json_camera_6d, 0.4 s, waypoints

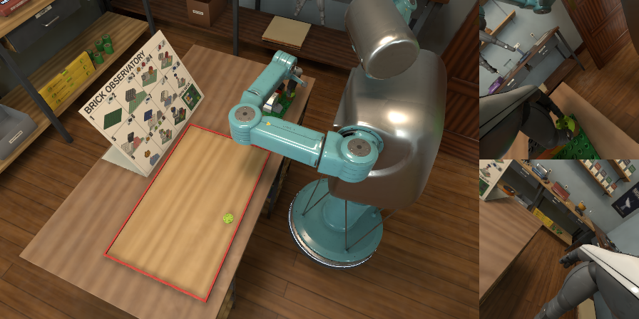R 283 -575 1202, -1 55 83, -82 -48 31, 96, tips 15 -12 123, 21 106 124, 4 106 125. L 206 -275 1183, -1 55 83, -49 72 -49, 15, tips 16 -25 124, 16 -66 126, 7 -45 63. Base. Camera 888, 1 -55 -83
{"right": {"position": [0.283, -0.575, 1.202], "rotation": [-0.573, 0.679, -0.458, -0.820, -0.482, 0.310], "gripper": 0.096, "thumb": [0.015, -0.012, 0.123], "index": [0.021, 0.106, 0.124], "middle": [0.004, 0.106, 0.125]}, "left": {"position": [0.206, -0.275, 1.183], "rotation": [0.874, 0.410, -0.260, -0.485, 0.725, -0.489], "gripper": 0.015, "thumb": [0.016, -0.025, 0.124], "index": [0.016, -0.066, 0.126], "middle": [0.007, -0.045, 0.063]}, "base": [0.000, 0.000, 0.000]}

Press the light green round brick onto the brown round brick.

{"right": {"position": [0.283, -0.575, 1.202], "rotation": [-0.573, 0.680, -0.458, -0.820, -0.482, 0.310], "gripper": 0.096, "thumb": [0.015, -0.012, 0.123], "index": [0.021, 0.106, 0.124], "middle": [0.004, 0.106, 0.125]}, "left": {"position": [0.205, -0.273, 1.191], "rotation": [0.871, 0.415, -0.263, -0.491, 0.722, -0.487], "gripper": 0.000, "thumb": [0.018, -0.044, 0.119], "index": [0.018, -0.047, 0.119], "middle": [0.007, -0.044, 0.063]}, "base": [0.000, 0.000, 0.000]}
